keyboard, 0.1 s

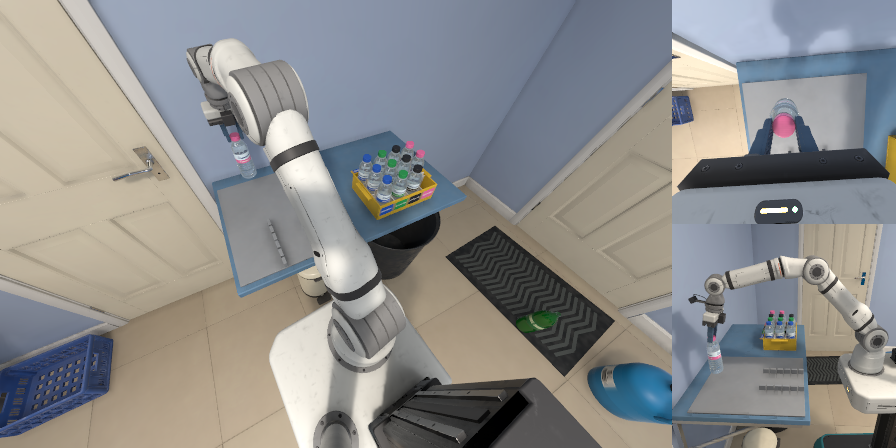R -338 420 684, -10 98 19, 89 1 45, 30. Base. Camera 692, 0 80 60, 100 0 0

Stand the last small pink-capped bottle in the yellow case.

> d24 r5 s1 x12
